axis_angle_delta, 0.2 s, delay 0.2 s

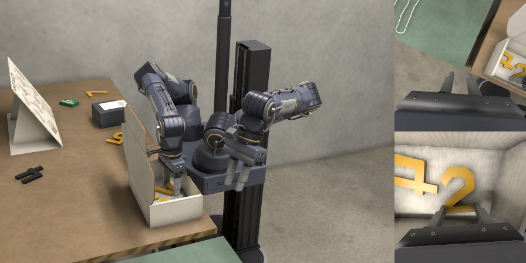R 287 317 16, 0 -1 -100, 12 -99 1, 67. L 205 605 180, 32 12 -94, 34 -94 0, 30. Base. Camera 709 1549 844, -34 -83 -43, -93 37 2

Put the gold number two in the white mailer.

right position: 0.0 0.0 0.1; gripper: 8.0
left position: 0.0 0.0 0.0; rotation: 0.99 0.13 -0.03 0.1
base: 0.0 0.0 0.0
